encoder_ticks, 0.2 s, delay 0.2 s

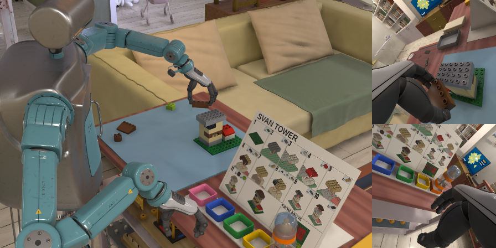R joints -3 60 -1 138 37 -77 42, 385 -321 947, 0 0 -100, 100 0 0, 57, tips 15 10 124, 21 83 125, 4 83 125. L joints 61 74 -64 104 67 -49 22, 508 387 960, 0 -1 -100, -98 18 0, 58, tips 15 -11 125, 21 -83 125, 4 -84 125. Torso joints 338. Base. Camera 308 -1316 1852, 7 86 -50, 100 -8 1
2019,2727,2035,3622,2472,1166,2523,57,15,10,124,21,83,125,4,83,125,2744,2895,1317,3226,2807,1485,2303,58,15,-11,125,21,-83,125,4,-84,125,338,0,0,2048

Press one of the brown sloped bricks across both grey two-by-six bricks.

2019,2727,2035,3621,2472,1167,2523,57,15,10,124,21,83,125,4,83,125,2771,2831,1330,3115,2995,1471,1968,43,17,-38,120,21,-65,123,4,-77,124,338,0,0,2048
